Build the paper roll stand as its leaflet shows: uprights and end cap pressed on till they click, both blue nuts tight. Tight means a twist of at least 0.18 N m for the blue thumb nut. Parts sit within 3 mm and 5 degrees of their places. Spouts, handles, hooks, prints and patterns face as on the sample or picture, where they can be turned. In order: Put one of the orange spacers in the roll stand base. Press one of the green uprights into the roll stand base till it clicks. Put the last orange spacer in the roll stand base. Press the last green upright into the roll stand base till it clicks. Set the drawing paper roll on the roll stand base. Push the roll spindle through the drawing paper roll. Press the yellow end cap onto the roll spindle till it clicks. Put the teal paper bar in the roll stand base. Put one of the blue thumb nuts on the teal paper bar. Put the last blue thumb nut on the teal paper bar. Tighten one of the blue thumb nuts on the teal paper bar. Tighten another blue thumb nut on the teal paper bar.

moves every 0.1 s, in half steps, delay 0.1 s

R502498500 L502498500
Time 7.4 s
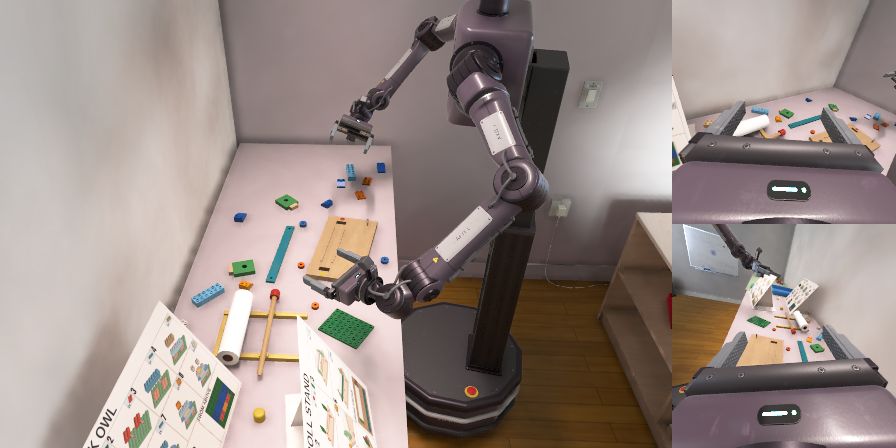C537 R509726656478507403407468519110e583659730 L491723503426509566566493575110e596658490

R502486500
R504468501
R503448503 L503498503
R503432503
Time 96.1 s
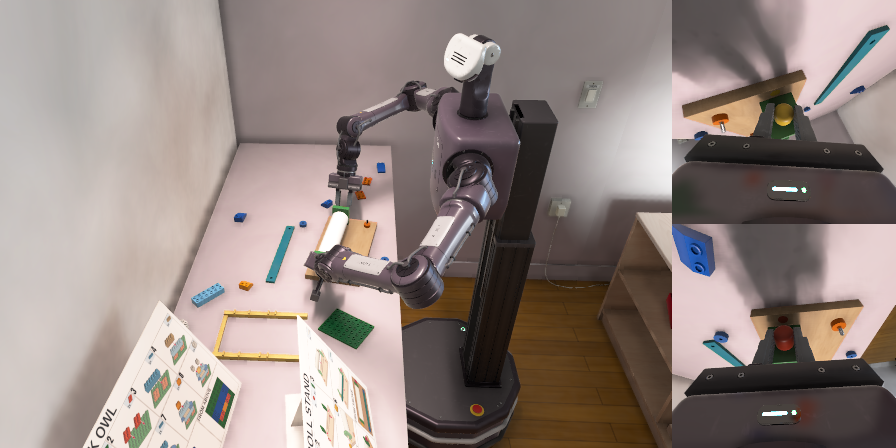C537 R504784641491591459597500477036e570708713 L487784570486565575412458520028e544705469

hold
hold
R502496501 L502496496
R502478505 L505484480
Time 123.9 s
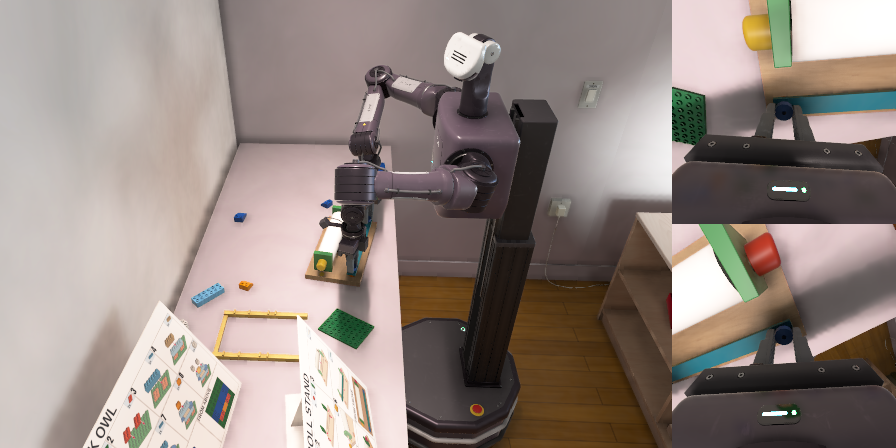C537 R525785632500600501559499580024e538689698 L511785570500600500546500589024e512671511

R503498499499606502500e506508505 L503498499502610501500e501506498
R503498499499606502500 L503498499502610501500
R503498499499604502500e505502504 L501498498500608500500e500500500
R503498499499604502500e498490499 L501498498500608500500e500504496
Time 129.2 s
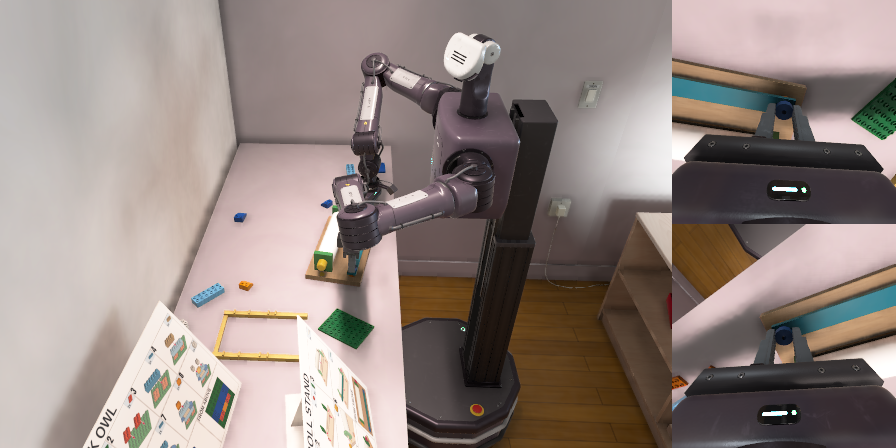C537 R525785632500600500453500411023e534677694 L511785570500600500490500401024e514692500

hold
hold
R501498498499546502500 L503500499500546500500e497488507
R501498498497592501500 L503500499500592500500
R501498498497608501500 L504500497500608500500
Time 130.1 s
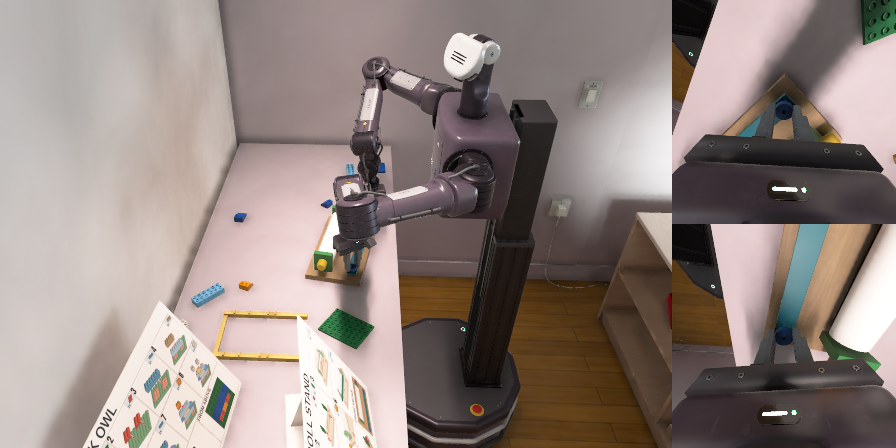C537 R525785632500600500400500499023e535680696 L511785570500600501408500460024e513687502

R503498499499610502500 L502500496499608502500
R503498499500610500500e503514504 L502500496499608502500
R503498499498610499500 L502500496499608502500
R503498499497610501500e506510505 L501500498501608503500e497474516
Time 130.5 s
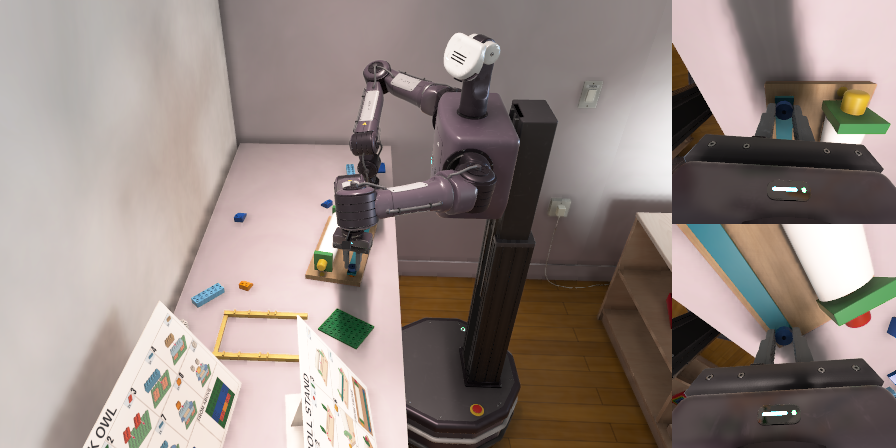C537 R525785632500600500440500580023e536685697 L511785570501600500413500549024e512681505

R503498499497610501500 L501500498501608503500
R503498499497610501500 L501500498501610503500
R503498499497612501500 L501500498501610503500
R503498499497612501500e506508505 L501500498501608503500e500472515
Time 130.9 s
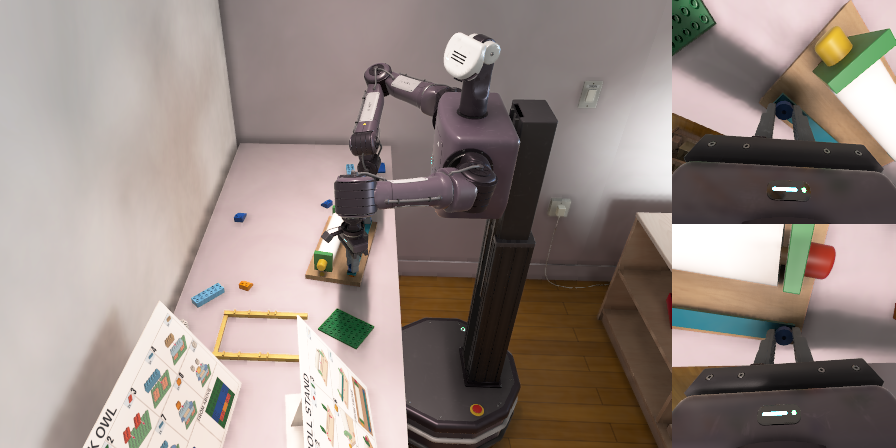C537 R525785632500600501508499600023e537687698 L511785570500600500467500595024e512677507

R504498497497610501500 L501500498502608501500
R504498497497610501500 L501500498502608501500
R501498498497610501500 L501500498502608501500e501492503
R501498498497610501500 L500500500502608501500
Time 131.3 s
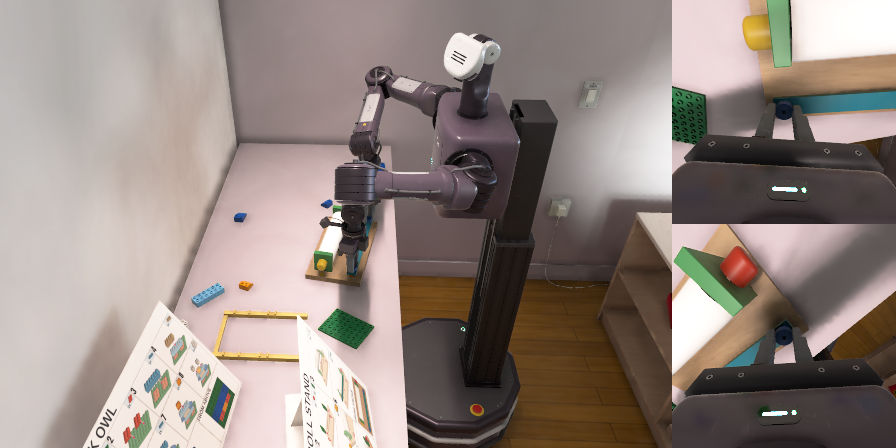C537 R525785632500600501580499560023e538689699 L511785570500600500547500588024e512671511

R501498498499610502500e505506504 L500500500502608501500e500506496
R499498497499610502500 L500500500502608501500
R499498497499610502500e498492499 L500500500502610501500e501502498
R499498497499610502500 L502500501500610500500e499506497
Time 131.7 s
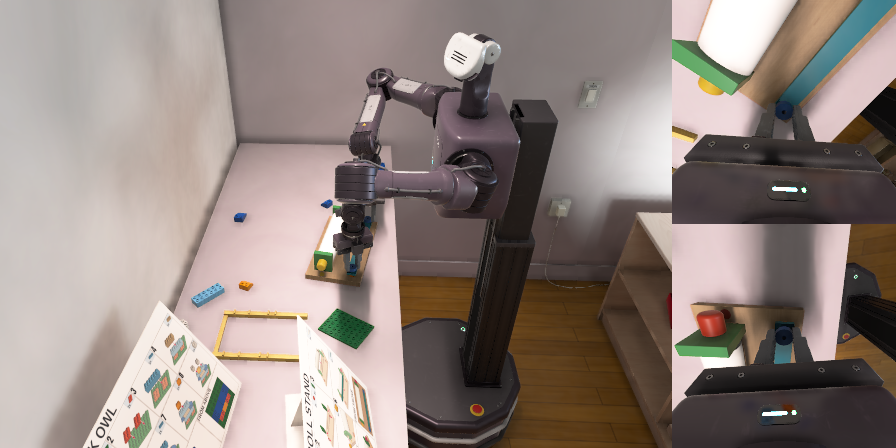C537 R526785632500600500598500481023e539691699 L511785570500600500597500526024e512670511

R499498497499610502500 L502500501500608500500e499506497
R499498497499612502500e502506501 L502500501500608500500e499500502
R499498497499612502500 L502500501500608500500e499496506
R499498497499610502500 L503500499500608500500e499504502
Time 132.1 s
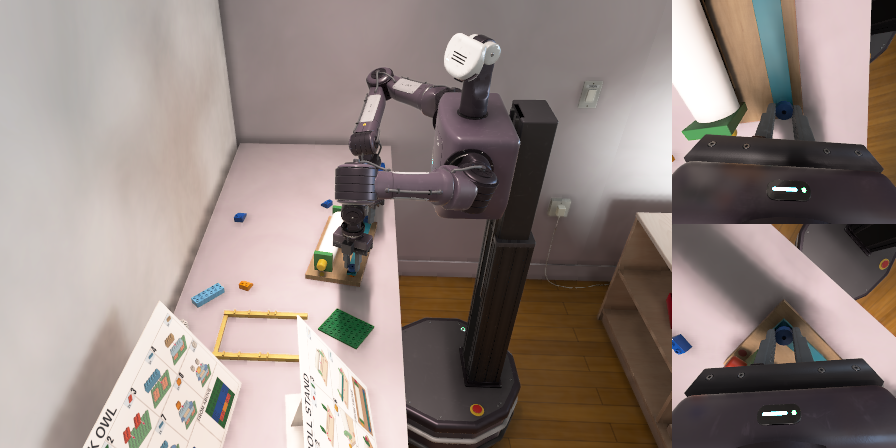C537 R526785632500600500552500415023e539691699 L511785570500600500585500447024e512671511

R499498497499602502500 L503500499500610500500
R499498497499564502500 L503500499500610500500
L503500499500600500500e504458535
R501498498499504502500 L503500499500562500500e504460535
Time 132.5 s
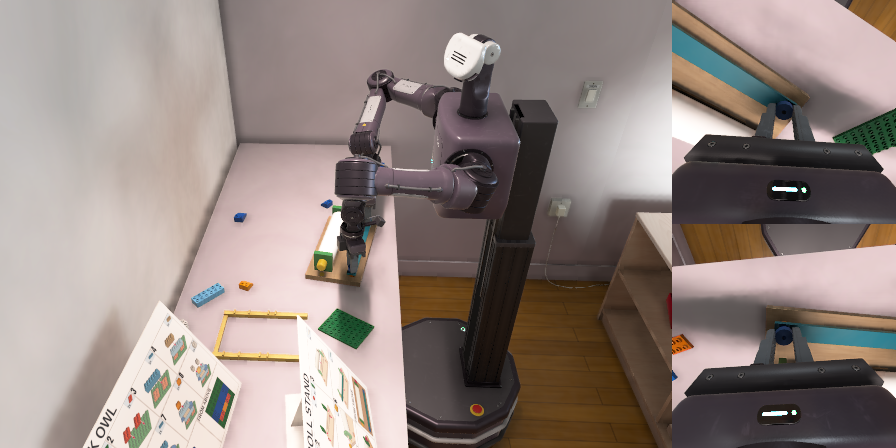C537 R525786632500600500495500400023e540693700 L511785570500600500519500402024e512668512

L503500499500522500500
hold
hold
R501498498499496502512 L503500499500498500512
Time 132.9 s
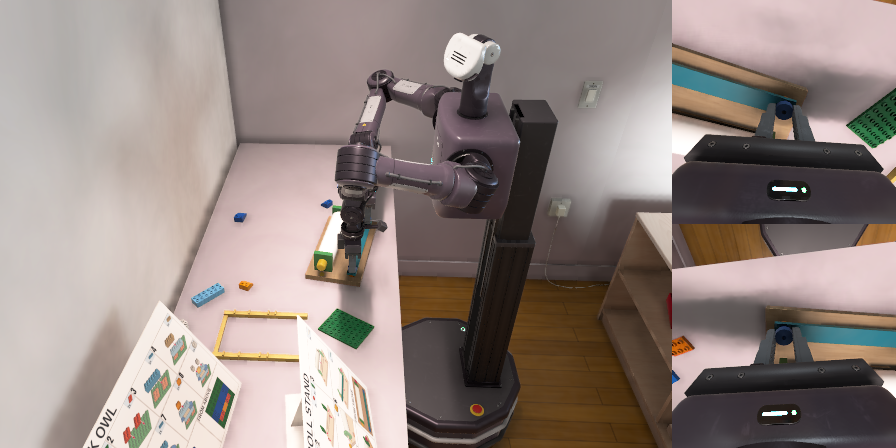C537 R525786632500600500494500400023e540693700 L511785570500600500501500400024e513663516

R501498498499488502500 L503500499500488500500
R501498498499454502500 L503500499500450500500
R501498498499416502500e497490496 L503500499500412500500
R501498498501398503500 L501498498500396500500
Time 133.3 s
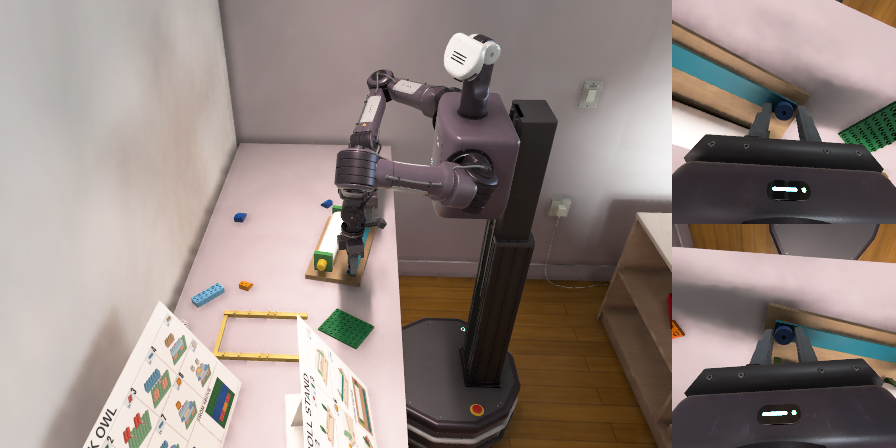C537 R525785632500600500529500404035e539692700 L511785570500600500536500407036e512666514

R501498498502396501500 L501498498500394500500e497548470
R503498499500396500500 L503500499500392500500
R503500499500396500500 L501500498500392500500
R502500501502396501500e494490495 L500498500502392501500
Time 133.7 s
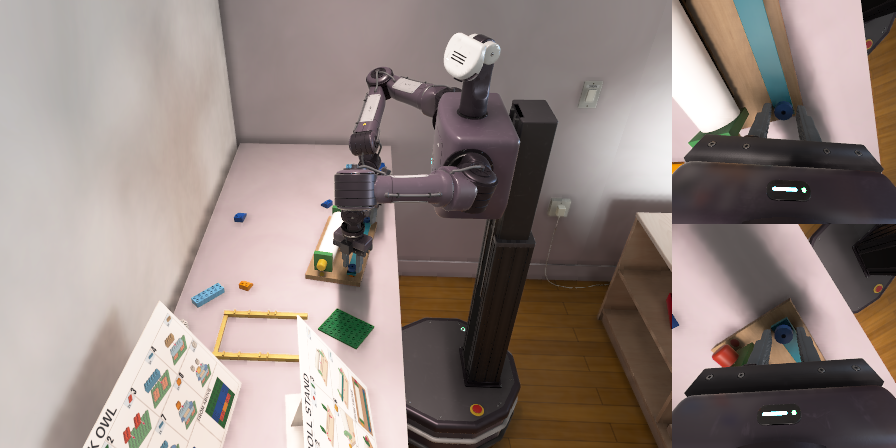C537 R525785632500600500583500444035e539691699 L511785570500600500588500453036e512673509

R502498501502396501500 L501498498502392501500
R503498499500396500500e495484496 L504500497500392500500
R501498498500396500500 L503500499500392500500
R503500499502394501500 L502500501500392500500
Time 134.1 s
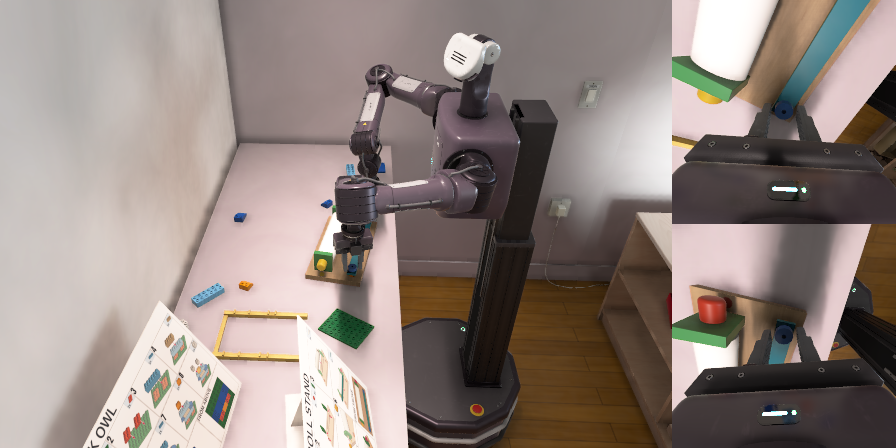C537 R525785632500600500598500520035e538688699 L511785570500600501595500532036e512679505

R503500499502396501500 L502500501500392500500
R501498498500396500500e495486496 L501498498500392500500e502512496
R501498498500396500500 L501498498500392500500
R503498499500394500500 L503498499500392500500e500516500
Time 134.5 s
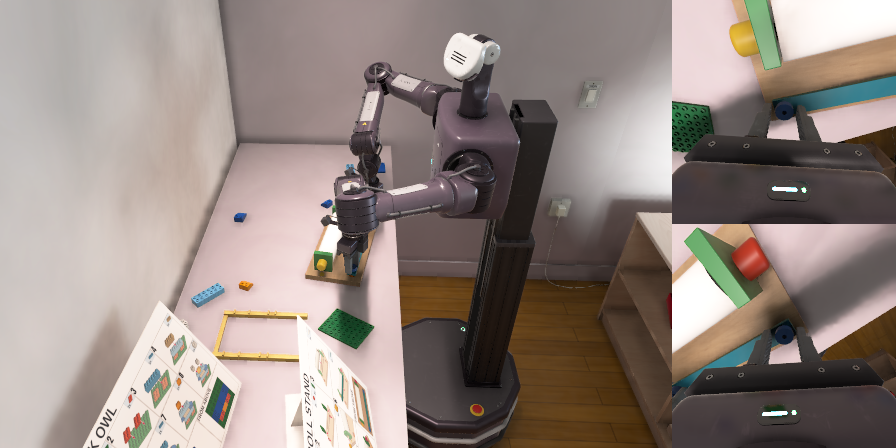C537 R525785632500600500546500589035e537685698 L511785570500600500532500595036e513685503

R503498499500396500500 L503500499500392500500
R502498501501396503500e497488496 L503500499500392500500
R503500499501396503500 L503500499500392500500
R501498498500396500500e493484492 L503500499500392500500e499508497
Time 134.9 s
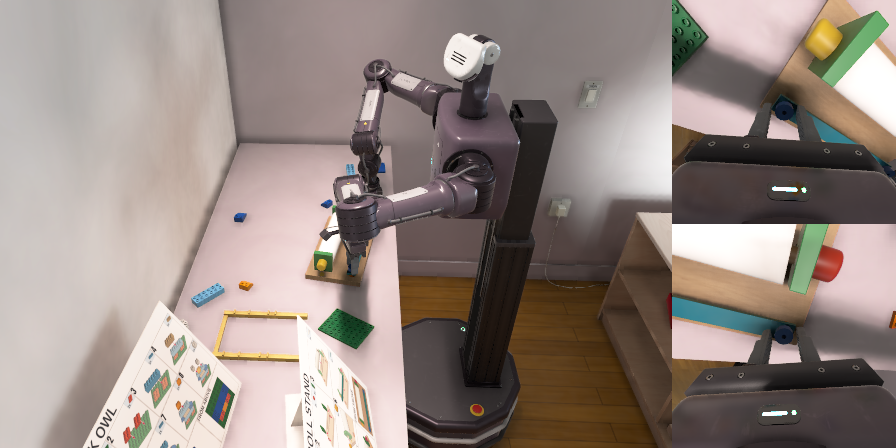C537 R525785632499600500469500595035e536683697 L511785570500600500452500588036e514689501

R501498498500396500500 L500498500500392500500
R503498499500396500500 L500498500500392500500e497492505
R503500499502394501500 L503500499500392500500e497490505
R502498501502394501500 L503498499500392500500e500502500
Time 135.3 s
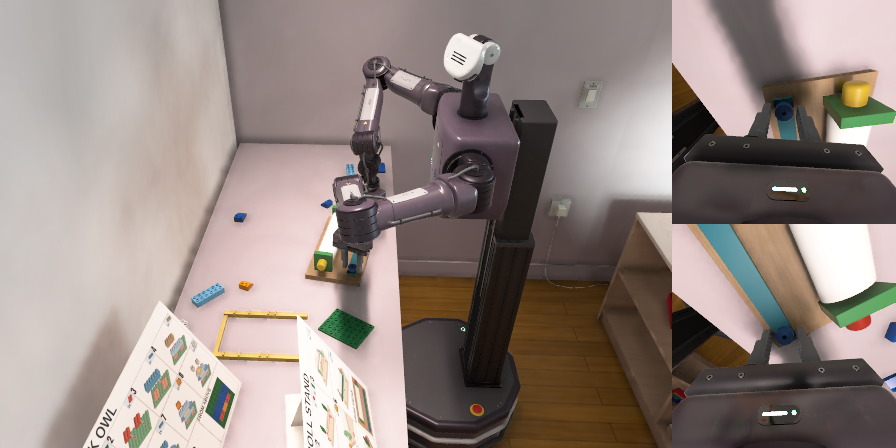C537 R525785632500600500416500554035e535680696 L511785570500600500406500535036e514689502

R501498498500396500500e501504503 L503500499500392500500e497498501
R503500499500396500500 L501500498500392500500
R502500501502396501500 L502498501500392500500e500506500
R501498498502396501500 L503498499502392501500e500494500
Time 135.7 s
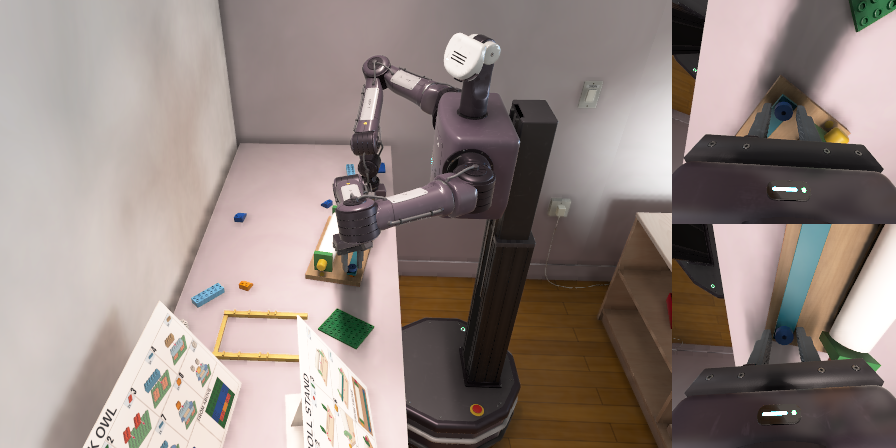C537 R525785632500600500403500477035e535679696 L511785570500600500411500455036e513689502

R501498498500396500480 L503500499502392501479
R503498499500396500500 L503500499500392500500e501512498
R503498499500404500500 L502498501500400500500
R502500501500440500500 L500498500500438500500
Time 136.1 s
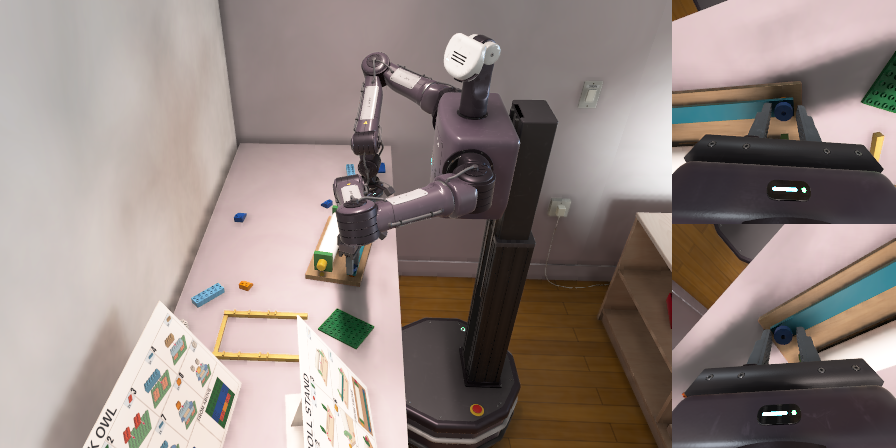C537 R525785632500600500447499415035e534676694 L511785570499600500471500404036e514690501

R500498500500478500500 L501500498500476500500
R501498498
hold
hold
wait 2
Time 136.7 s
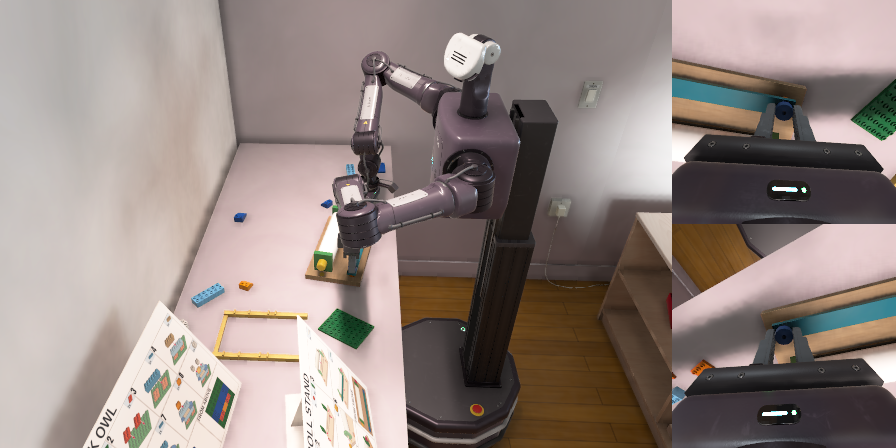C537 R525785632500600500463500407025e534675694 L511785570500600500490500401025e514692501

hold
L501500498
hold
L499502497
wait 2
R501498498500508500500 L501502498500508500500
R501498498500546500500 L501502498500544500500
R501498498500586500500 L501502498500582500500e496482503
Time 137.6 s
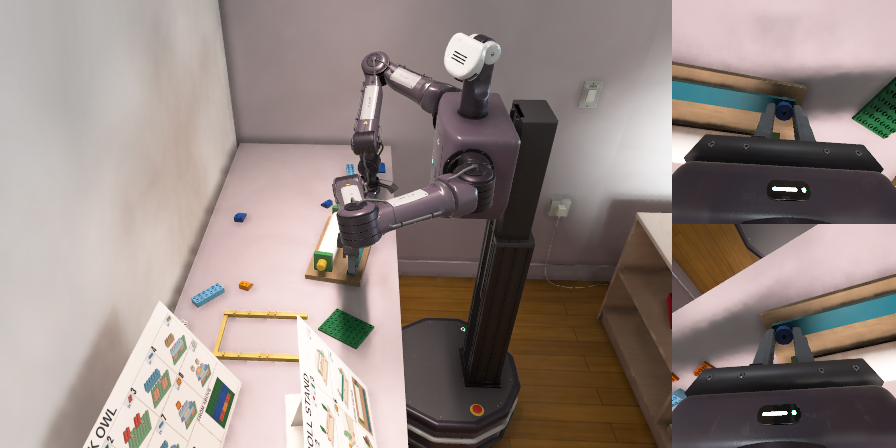C537 R525785632500600500456500410025e534676694 L511785570500600500483500402025e514692501

R501498498500606500500e501512503 L501502498500600500500
R503498499500610500500 L501502498500604500500
R503498499500610500500 L501502498500606500500
R503498499500610500500 L501502498500606500500e496480509
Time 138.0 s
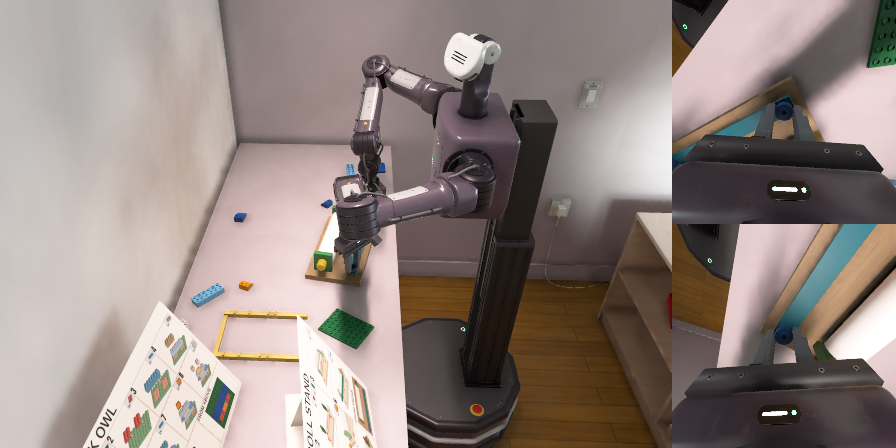C537 R525785632499600500405500467025e535679695 L511785570500600500421500439025e513687502

R503498499498610499500 L501502498500604500500
R503498499498610499500 L501502498500604500500
R503498499498610499500 L501502498500604500500e497474512
R503498499497610501500e505512504 L501502498500604500500
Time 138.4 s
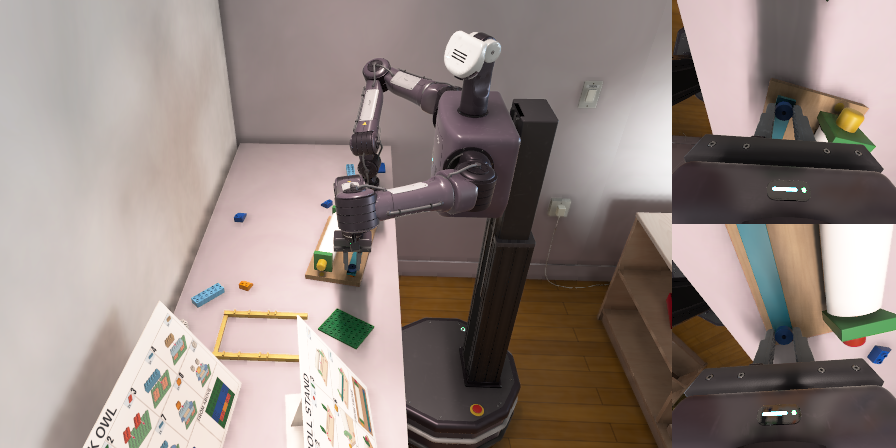C537 R525785632500600500412499548025e535682696 L511785570500600500401500513025e513683504

R503498499497610501500 L501502498500604500500
R503498499498610499500 L501502498499604502500
R503498499498610499500 L501502498499604502500
R503498499497610501500e506510505 L501502498499604502500e498474519
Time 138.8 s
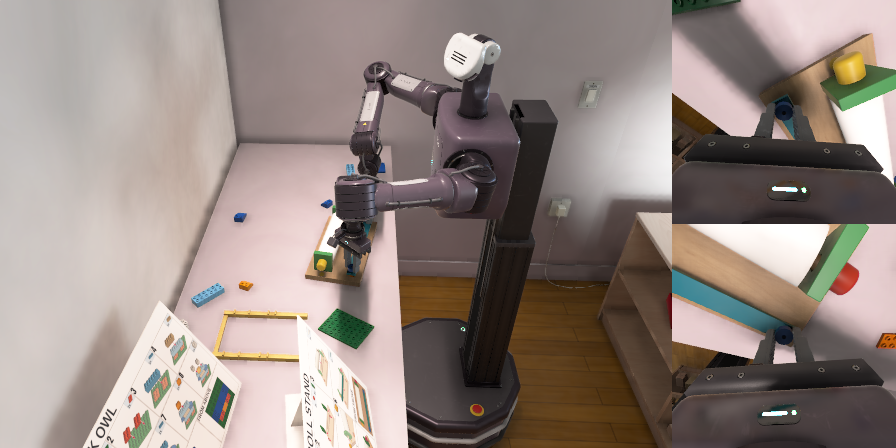C537 R525785632500600501477499597025e536685697 L511785570500600500439500579025e512678506

R503498499497610501500 L501502498499604502500
R503498499497610501500 L501502498499604502500
R503498499497610501500e508512506 L501502498499604502500
R503498499497610501500 L501502498499604502500e498494508
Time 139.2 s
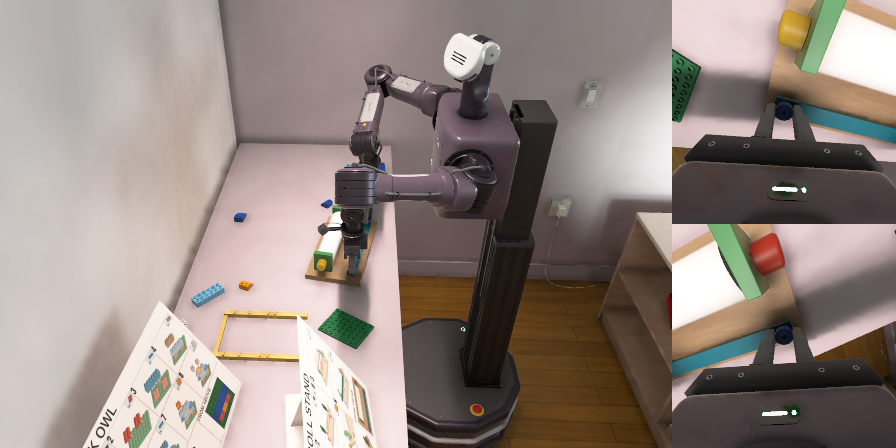C537 R525785632500600501556499583025e537688698 L511785570500600500513500599025e512672510

R503498499497610501500 L501502498501604503500e499504502
R501498498497610501500 L501502498501604503500e499508497
R501498498496610503500 L501502498500604500500
R501498498498610504500 L501502498500604500500e499506497
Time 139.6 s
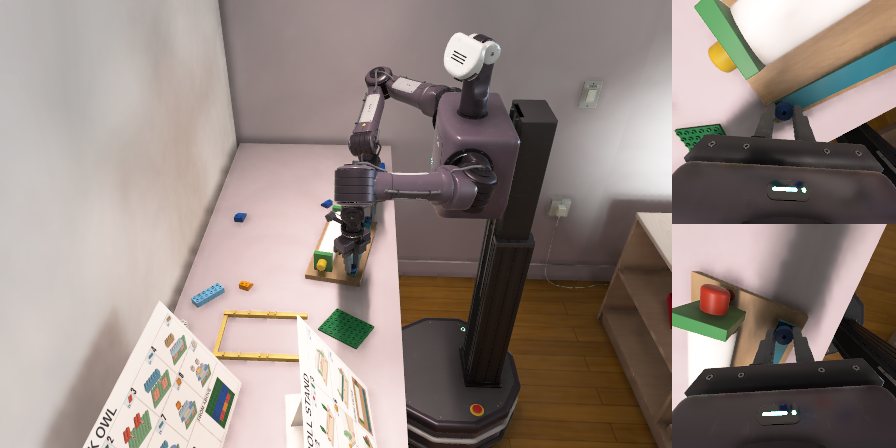C537 R525785632501600501599499514025e538690699 L511785570500600500579500561025e512671510

R501498498498610504500e505504504 L501502498502604501500
R501498498498610504500e500490500 L501502498502606501500e500502500
R500498500498610504500 L501502498500608500500e499504497
R500498500499610502500 L503502499500602500500
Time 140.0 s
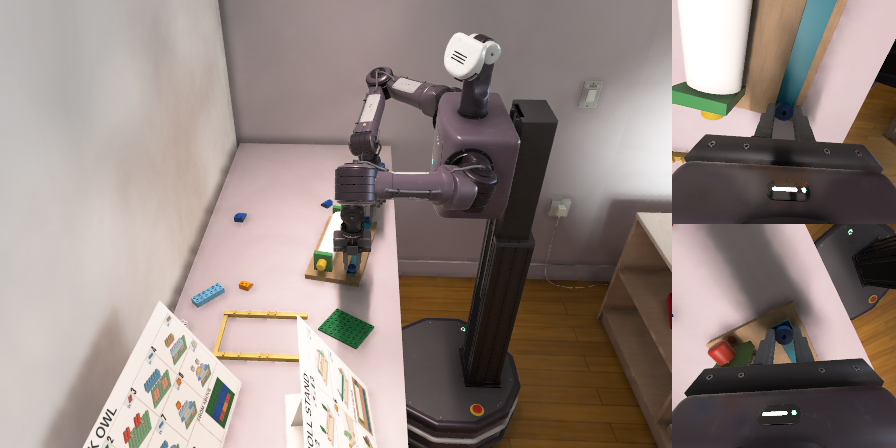C537 R526785632500600500570500429025e539690699 L511785570500600500598500480025e512671510

R498498499499610502500e503506499 L504502497500566500500
R498498499499604502500 L504502497502528501500
R497498501502568501500
L505502498
